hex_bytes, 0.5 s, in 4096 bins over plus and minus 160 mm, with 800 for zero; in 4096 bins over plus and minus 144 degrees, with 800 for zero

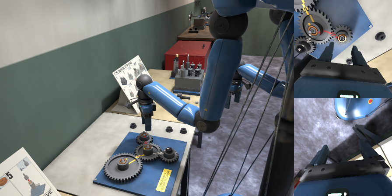R 461 589 1124, 0 100 0, -76 0 -65, 94. L -24 591 927, 1 100 0, -26 0 97, 57. Base. Camera 697, -2 43 90, 100 4 0

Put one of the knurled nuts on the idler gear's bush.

80080080080080080000054B92688D7FD80257A661800800800
